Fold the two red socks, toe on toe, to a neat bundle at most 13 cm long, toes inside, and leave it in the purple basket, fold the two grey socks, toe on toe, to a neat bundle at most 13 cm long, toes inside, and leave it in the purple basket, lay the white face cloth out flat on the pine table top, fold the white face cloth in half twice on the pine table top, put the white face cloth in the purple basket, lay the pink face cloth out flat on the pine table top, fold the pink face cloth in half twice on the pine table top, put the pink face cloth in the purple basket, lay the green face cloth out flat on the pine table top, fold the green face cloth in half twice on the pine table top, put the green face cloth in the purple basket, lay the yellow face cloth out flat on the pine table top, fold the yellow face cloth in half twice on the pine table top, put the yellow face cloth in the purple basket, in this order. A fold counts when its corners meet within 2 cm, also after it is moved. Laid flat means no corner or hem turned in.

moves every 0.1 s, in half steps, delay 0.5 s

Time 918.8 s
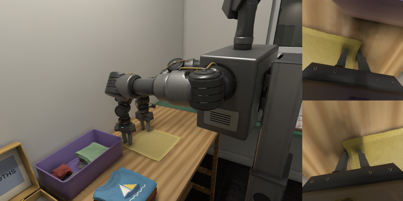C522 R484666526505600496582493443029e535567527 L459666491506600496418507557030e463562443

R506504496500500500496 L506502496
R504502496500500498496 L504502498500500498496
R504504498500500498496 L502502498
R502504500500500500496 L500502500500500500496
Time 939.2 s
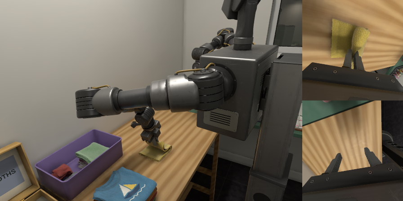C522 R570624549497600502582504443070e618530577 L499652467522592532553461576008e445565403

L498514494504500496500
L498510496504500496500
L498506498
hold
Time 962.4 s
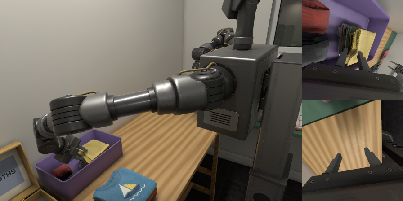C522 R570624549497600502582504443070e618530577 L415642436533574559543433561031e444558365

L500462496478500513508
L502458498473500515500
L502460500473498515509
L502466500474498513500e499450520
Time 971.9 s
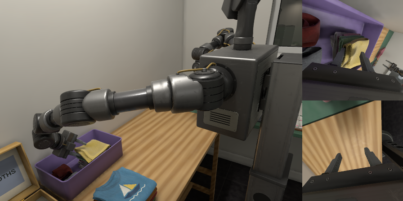C522 R570624549497600502582504443070e618530577 L411641446540571558539429559046e442560381

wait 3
L502500502500500500497
L502498502
L502496504500500500497
L502494502
L502494502500498500497
L500494500
L500494500500500500497
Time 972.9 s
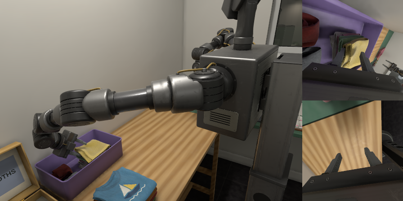C522 R570624549497600502582504443070e618530577 L411641446540571558539429559043e442560381

L500494500
L500496500500500500497
L500496500
L502498500500500500497
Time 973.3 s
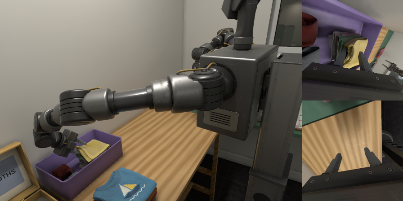C522 R570624549497600502582504443070e618530577 L411640446540571559539429559037e442559381

hold
L500500500
hold
hold
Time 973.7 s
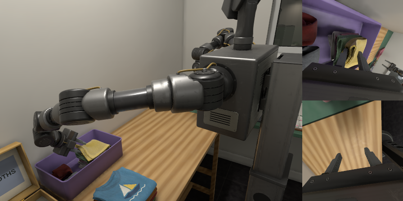C522 R570624549497600502582504443070e618530577 L411639446540571559539429559031e442559381

hold
L500502498500500500497
hold
L498504496
L498506496500500500497
L498506496
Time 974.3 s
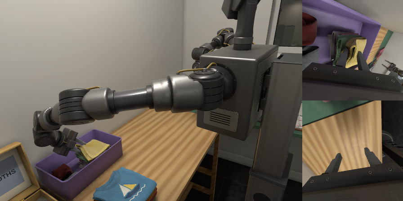C522 R570624549497600502582504443070e618530577 L411639447540571559539429559028e442559380

L498504496500500500497
hold
L498500500500500500497
L500500500
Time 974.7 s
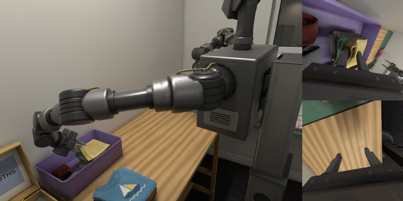C522 R570624549497600502582504443070e618530577 L411640446540571559539429559022e442559380

L500500500500500500497
hold
L500500500500500500497
hold
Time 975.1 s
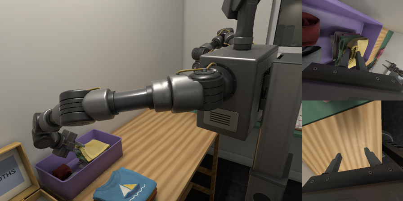C522 R570624549497600502582504443070e618530577 L411641445540571559539429559016e442560381

L500500500500500500497
hold
hold
hold
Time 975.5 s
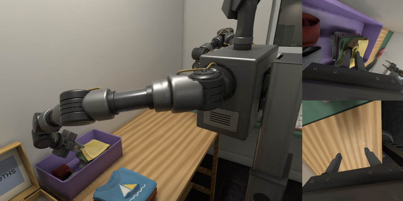C522 R570624549497600502582504443070e618530577 L410641445540571558539429559011e442560381

hold
L502494502500500502500
L504490502498500502500
L504484504498500502500
L504482506496500502500
L504480508
L506480508498500502500
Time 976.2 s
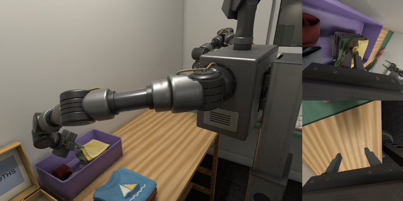C522 R570624549497600502582504443070e618530577 L410641445540571558539429559009e442560381

L508482508498500502500
L508482508496500502500
L508480510496500504500
L508480512496500504500
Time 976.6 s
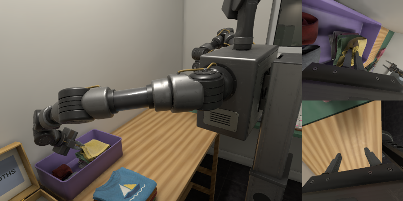C522 R570624549497600502582504443070e618530577 L411638446539572557540431560009e442557380

L508482510496500504500
L506486508496500502500
L504492504
hold
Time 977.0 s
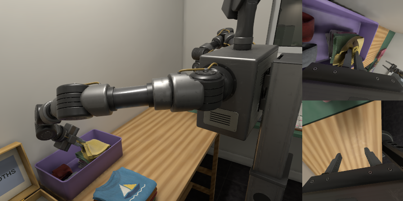C522 R570624549497600502582504443070e618530577 L412635448538574556541433561009e442554379

hold
L500500500
hold
L500502500
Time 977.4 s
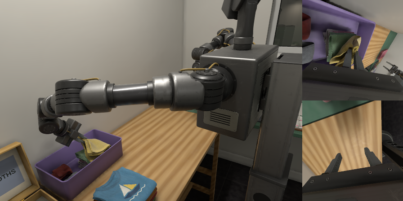C522 R570624549497600502582504443070e618530577 L414631450536576554542435563009e442550379

L496506498
L492510496502500498500
L490514492
L488518492504500498500
L488518492
L488518492504500498500
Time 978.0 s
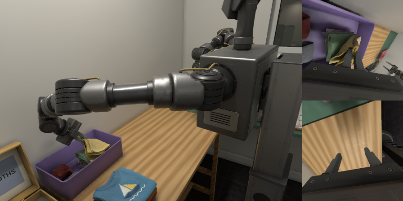C522 R570624549497600502582504443070e618530577 L414631450536576554542435564009e442550379

L492518494
L492520494504500498500
L492520494504500498500
L492520492504500496500
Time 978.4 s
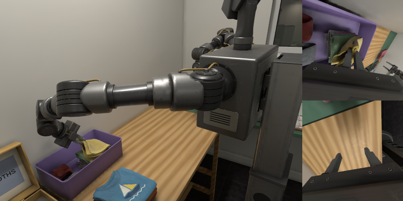C522 R570624549497600502582504443070e618530577 L412634449537575555542434563009e441552380

L492518494504500496500
L494518494504500498500
L496518494
L498516494
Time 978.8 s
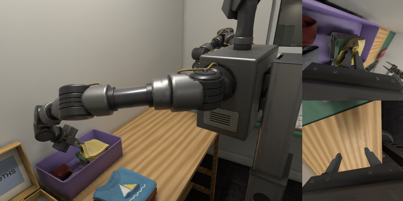C522 R570624549497600502582504443070e618530577 L410637448538573556541432561009e442556382

L500514496
L500510496
L502506496
L504502496
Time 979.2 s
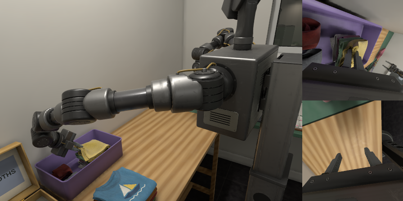C522 R570624549497600502582504443070e618530577 L408641446539571558539430559009e442561384

L506500496
L504500496
hold
hold
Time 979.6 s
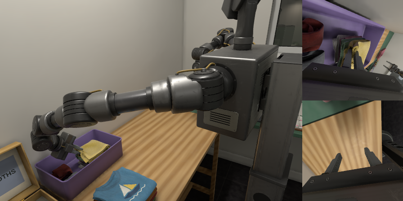C522 R570624549497600502582504443070e618530577 L408644445539571559540429559009e442563384

hold
L502498502500500500504
L504496502500500500510
L504494504
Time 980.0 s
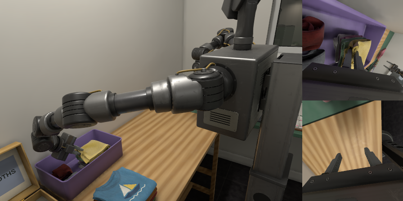C522 R570624549497600502582504443070e618530577 L409644445539571559540430559009e442563383

L502494504500500500519
L502494504
L502494504
L500494500
L496496496500500500503
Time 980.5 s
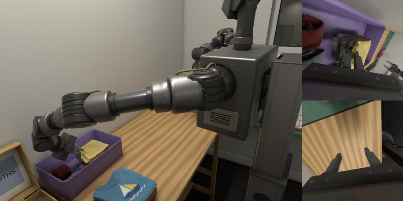C522 R570624549497600502582504443070e618530577 L410644445539571559539430559016e442562383

L494498490
L492498488
L491498486
L489498486500500500503
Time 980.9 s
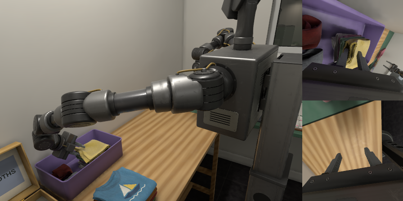C522 R570624549497600502582504443070e618530577 L410643446539571558539430559028e442561382

L491500486
L493498486500500500505
L493494482
L495488478498500502505
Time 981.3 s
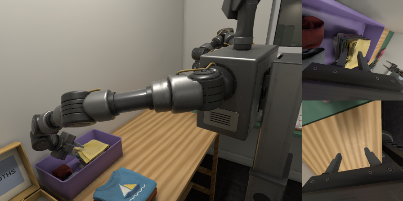C522 R570624549497600502582504443070e618530577 L409642444539571559539430559031e442561382

L499484476496500502500
L503482474494500504508
L509482472494500504500
L515482471494500504508
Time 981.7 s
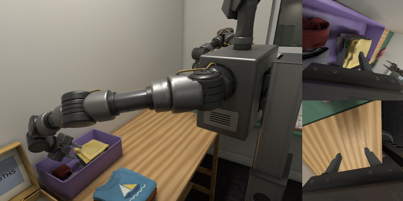C522 R570624549497600502582504443070e618530577 L407642441539571559539430559039e442561382

L517484473494500504500
L517486475494500504500
hold
hold
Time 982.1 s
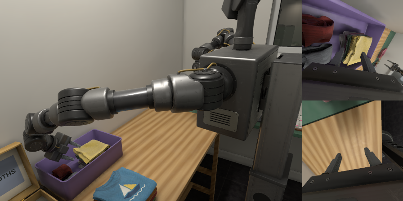C522 R570624549497600502582504443070e618530577 L407639436538573557541432561052e442558379

L500500500
L500500500
hold
L504496498494500504504
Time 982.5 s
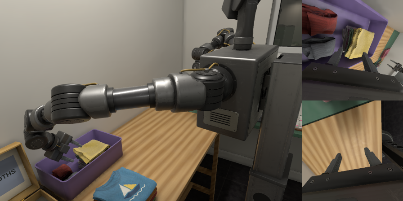C522 R570624549497600502582504443070e618530577 L410636431536576554542436564060e442552371

L510488496486500509500
L518478493477500515505
L524470489475500517500e507456476
L528468489475502517503e507460480
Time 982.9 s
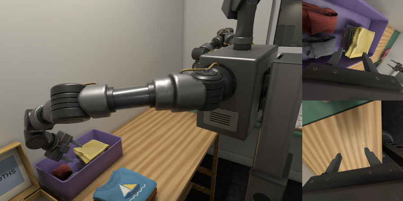C522 R570624549497600502582504443070e618530577 L410636431536577553542436564060e442551370

L530470487475502517500e507464482
L533476485473500515500
L539482485477500515500
L545488486480500513505
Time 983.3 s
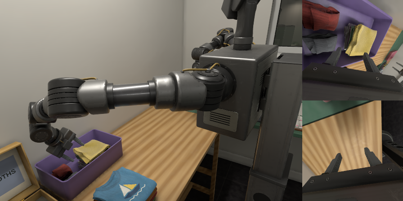C522 R570624549497600502582504443070e618530577 L412634430530584545546446570067e443547368

L553492484480500513500
L553492482480500513503
L551494482480500513500
L545494484480500511500
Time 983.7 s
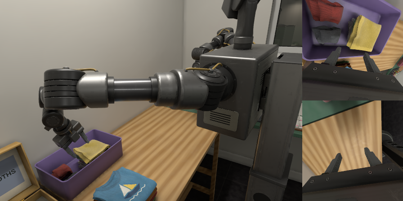C522 R570624549497600502582504443070e618530577 L418628427520593530552464578070e444539364

L539494485480500511500
L526496489484502509500
hold
L504500498496500502503
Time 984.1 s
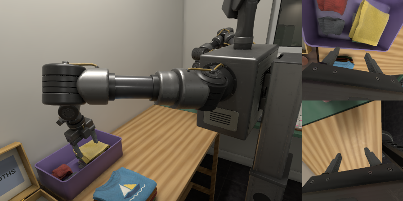C522 R570624549497600502582504443070e618530577 L428626424510598517555480581078e445535361

hold
L500500500500500500500
hold
hold
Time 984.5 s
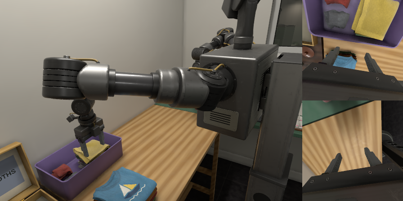C522 R570624549497600502582504443070e618530577 L435626421503600505556494583078e445532363

hold
L486504507510502490491
L470508513523504483500
L451514518529506479500
L443516518529508479491
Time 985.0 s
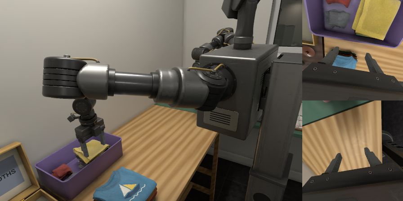C522 R570624549497600502582504443070e618530577 L435626421503600504556495583081e445532364

L443516522529508479500
L451516522529506481491
L463522521527506483500
L473528515525506483494
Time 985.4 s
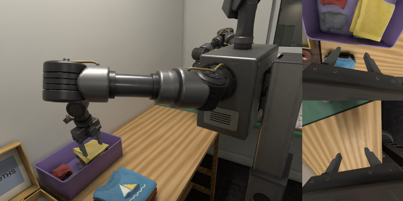C522 R570624549497600502582504443070e618530577 L431627423510599513556483581072e445534362

L482534511523506483500
L486538511523506483496
L490538512521506483500
L492536510519506485500
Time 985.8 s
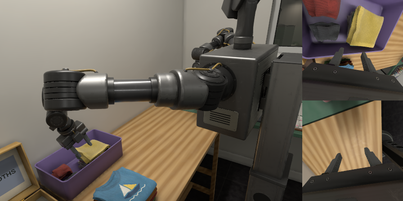C522 R570624549497600502582504443070e618530577 L421630427525592531556460573054e444540363

L498532508512504490500
L504530506
L506526506
L506522506
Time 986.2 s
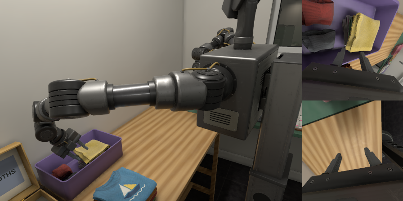C522 R570624549497600502582504443070e618530577 L417637430537582543553443563044e443548368

L504514504
hold
hold
hold
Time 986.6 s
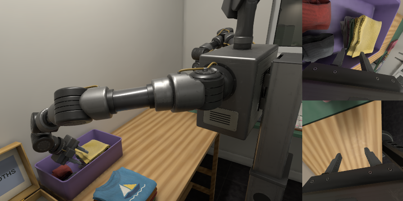C522 R570624549497600502582504443070e618530577 L417643431543577548551436557044e442555374

L504500504
L508502508
L510504512
L508504510
L508498508
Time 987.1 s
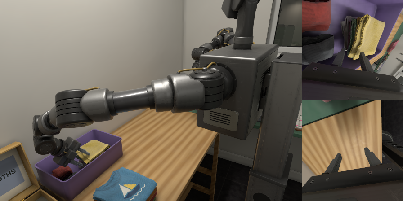C522 R570624549497600502582504443070e618530577 L417646432543577547551436557044e442557375

L506492506
L504486504
L504486504500500500497
L504488504498500502500
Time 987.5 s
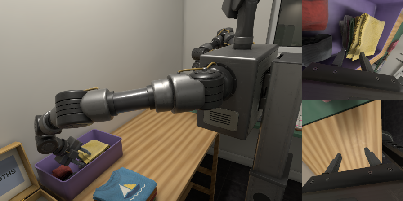C522 R570624549497600502582504443070e618530577 L419646434543577547551436557044e442558375

L506490506494500506500
L506492508492500508500
L508494508492500508497
L508496508492500508500
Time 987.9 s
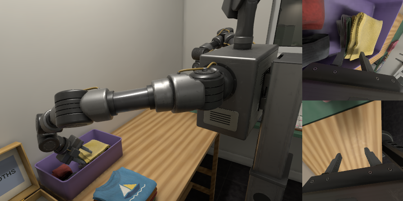C522 R570624549497600502582504443070e618530577 L420644435543577548551436557044e442557374

L506494506490500508497
L506496506490500510500
L504496504490500510497
hold
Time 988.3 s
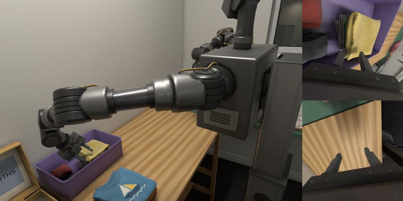C522 R570624549497600502582504443070e618530577 L421643436540580544554440560038e442555373

hold
L502502500498500500500
hold
hold
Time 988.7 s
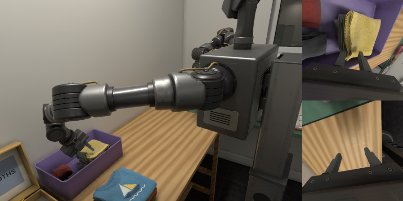C522 R570624549497600502582504443070e618530577 L422642437535585539557447563032e442552373

L500500500500500500497
hold
hold
hold
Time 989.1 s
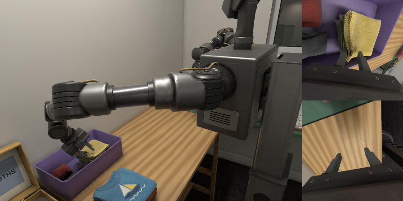C522 R570624549497600502582504443070e618530577 L422642438534587537558450565032e442551373

hold
hold
hold
L500500498498500504497
L498502496494500506500
